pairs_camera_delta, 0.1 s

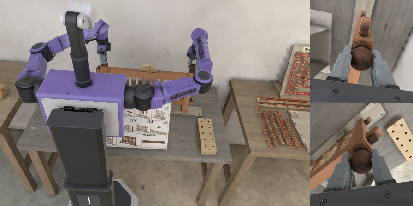R 232 -219 1526, -7 72 69, 86 39 -32, 35. L -307 -259 1514, -7 72 69, 2 -69 72, 35. Base. Camera 1276, 7 -72 -69

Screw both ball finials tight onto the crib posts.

R: position x=+0 y=+0 z=-1 rotation rx=-2.7 ry=+27.6 rz=+26.7 grip=-35 | L: position x=-1 y=+0 z=+0 rotation rx=-2.7 ry=+27.6 rz=+26.7 grip=-10 | base forward=+0 left=+0 turn_left=+0.0
